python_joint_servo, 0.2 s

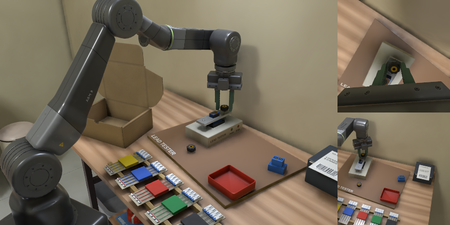R joints 18 49 53 0 79 -33, 643 -259 98, 0 0 -100, 25 -97 0, 33. Torso joints 343. Camera -302 -662 573, 75 50 -43, 54 -84 -5
arm.servo_j([0.315, 0.854, 0.919, -0.003, 1.370, -0.572])
arm.gripper.move(0.033)
torso.move(0.343)

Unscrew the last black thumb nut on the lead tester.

arm.servo_j([0.316, 0.855, 0.916, -0.001, 1.374, -0.119])
